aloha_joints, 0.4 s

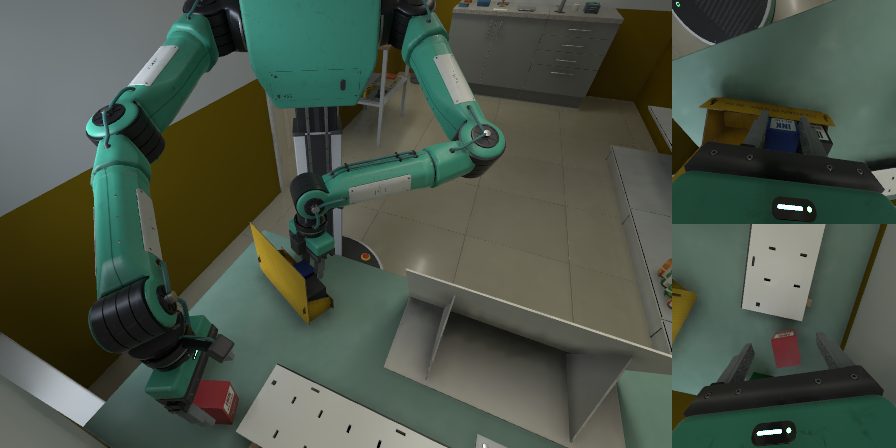R joints 74 18 -81 39 -90 74 -64, 801 -193 120, 3 23 -97, 99 -13 0, 92. L joints 62 15 -87 93 61 -84 -157, 521 -35 71, 3 -4 -100, 83 56 0, 44. Torso joints 782. Base. Camera 1039 -8 672, -74 5 -67, 7 100 -1
[1.085, 0.256, -1.525, 1.623, 1.069, -1.467, -2.746, 0.40, 1.295, 0.315, -1.419, 0.689, -1.576, 1.298, -1.111, 0.84, 0.782, 0.000, 0.000, 0.000]

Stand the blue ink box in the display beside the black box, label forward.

[1.086, 0.236, -1.529, 1.582, 1.084, -1.485, -2.746, 0.31, 1.250, 0.259, -1.423, 0.598, -1.580, 1.243, -1.165, 0.69, 0.782, 0.000, 0.000, 0.000]
